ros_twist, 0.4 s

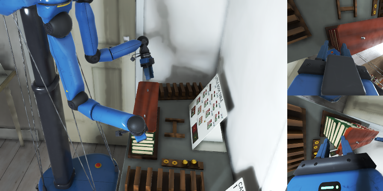R 417 -251 212, 0 59 -81, -46 71 53, 38. L 435 279 231, 25 -40 -88, -36 -88 30, 43. Base. Camera 514 -1353 1209, -6 82 -57, 100 8 2

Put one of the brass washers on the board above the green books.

right_twist: {linear: {x: -0.029, y: -0.023, z: -0.002}, angular: {x: -0.23, y: -0.37, z: 0.56}}
right_gripper: {position: 0.038}
left_twist: {linear: {x: -0.002, y: -0.010, z: 0.053}, angular: {x: 0.49, y: -0.36, z: -0.40}}
left_gripper: {position: 0.043}
cmd_vel: {linear: {x: 0.000, y: 0.000}, angular: {z: 0.000}}
